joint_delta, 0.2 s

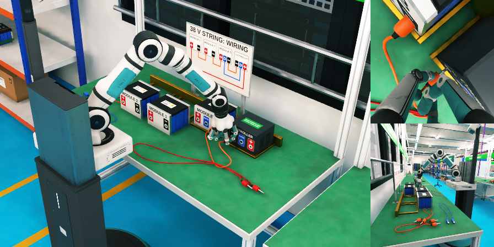R joints 29 34 104 13 30 52, 588 -256 54, 25 0 -97, -3 -100 0, 22, tips 0 -3 144, -20 6 94, 6 25 147, -15 24 152, -26 -8 108. Torso joints 632. Base. Camera -927 -1485 1394, 60 59 -54, 70 -71 1

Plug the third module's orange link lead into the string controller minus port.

R498505491498503504485t500520484i500500500m498478491r504487496l499500500 B500500500
